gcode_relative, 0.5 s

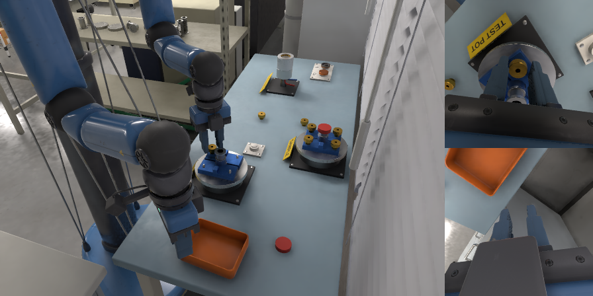R 433 -359 133, 0 -1 -100, 73 -68 0, 24. L 351 -24 90, 0 0 -100, 72 69 0, 31. Base. Camera 654 -668 643, -31 72 -62, 93 36 -4

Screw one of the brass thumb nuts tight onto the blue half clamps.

T2 G91 G1 X-0.2 Y-0.5 Z0.5 A0.1 B-0.2 C63.8 S30.7
